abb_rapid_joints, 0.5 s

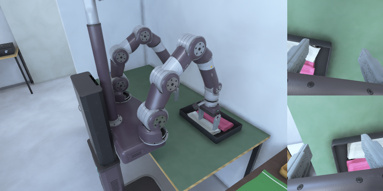R joints 0 23 14 116 0 27 0, 402 -189 968, 0 0 -100, 0 100 0, 94. L joints -8 9 37 102 0 31 8, 400 140 973, 2 -1 -100, -1 100 -1, 94. Torso joints 743. Base. Camera -231 -715 1629, 38 77 -52, 87 -48 -7
T_ROB_R: MoveAbsJ [0.1,23.5,13.9,115.7,0.4,27.0,-0.4], vmax, fine, tool0;
T_ROB_R: g_MoveTo 94.0;
T_ROB_L: MoveAbsJ [-8.1,9.1,37.3,101.5,0.4,30.6,8.2], vmax, fine, tool0;
T_ROB_L: g_MoveTo 93.9;
Set_torso [743.4];
Set_base [0.0,0.0,0.0];

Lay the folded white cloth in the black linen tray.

T_ROB_R: MoveAbsJ [0.6,20.5,14.9,119.5,-0.4,25.6,-0.1], vmax, fine, tool0;
T_ROB_L: MoveAbsJ [-7.1,5.7,38.3,105.8,-0.4,29.4,7.8], vmax, fine, tool0;
